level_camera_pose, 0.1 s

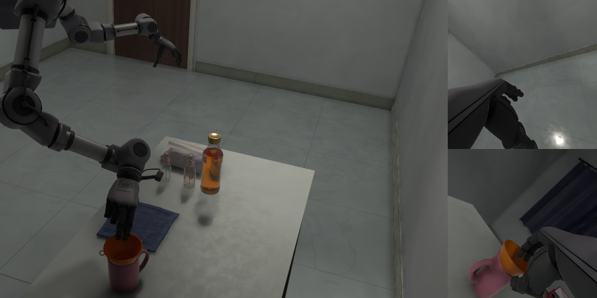R -188 819 942, -12 90 -43, 10 -42 -90, 37, tips 15 20 124, 23 72 126, 5 72 125, -11 40 66, -27 38 59. L -199 791 2120, 0 100 0, -92 0 -39, 96, tips 15 12 123, 26 -105 124, 5 -106 125, -16 -106 122, -40 -102 103. Base. Camera 953, 4 50 86, 100 -9 0
R453705485488590457510458410037t500500500i500500500m500500500r500500500l500500500 L450698780500600500408500461096t500500500i500500500m500500500r500500500l500500500 B500500500

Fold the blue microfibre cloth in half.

R453704485488590457510458410037t500501500l499500500
